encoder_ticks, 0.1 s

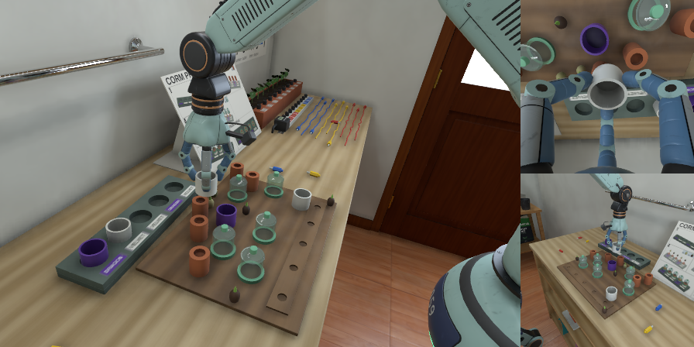R joints 6 39 84 1 51 -64, 558 -61 128, -1 0 -100, 53 85 -1, 41, tips 0 -28 146, 25 14 146, -25 14 146. Torso joints 292. Base. Camera 279 454 481, 26 -83 -49, -93 -35 11
2117,2494,3006,2056,2624,1317,41,0,-28,146,25,14,146,-25,14,146,292,0,0,2048

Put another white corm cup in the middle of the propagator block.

2087,2561,2871,2055,2687,1331,26,0,-20,144,14,9,143,-15,8,143,292,0,0,2048
